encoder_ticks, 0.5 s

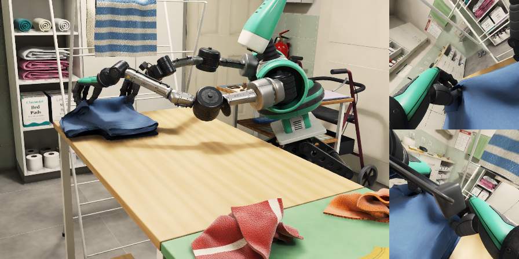R joints 118 -13 -93 55 46 -89 108, 691 132 89, 38 7 -92, 77 -57 27, 1, tips 18 43 122, 21 61 127, 3 56 125, -13 52 122, -27 52 109. L joints 95 27 -43 51 66 -54 -28, 829 221 91, 40 -4 -92, -76 54 -35, 0, tips 25 -43 123, 25 -60 127, 3 -54 124, -13 -50 122, -28 -52 109. Torso joints 106. Base. Camera 367 1774 478, 3 -96 -29, -100 -4 3
3393,1902,986,2674,2567,1038,3273,1,18,43,122,21,61,127,3,56,125,-13,52,122,-27,52,109,3124,2356,1560,2629,2804,1437,1730,0,25,-43,123,25,-60,127,3,-54,124,-13,-50,122,-28,-52,109,106,0,0,2048

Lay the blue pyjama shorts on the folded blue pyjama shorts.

3368,1913,981,2655,2560,1043,3281,0,20,73,105,20,35,116,4,46,120,-12,51,122,-27,52,109,3120,2316,1549,2584,2785,1477,1724,0,20,-74,105,20,-36,115,4,-46,120,-13,-51,122,-28,-52,109,106,0,0,2048
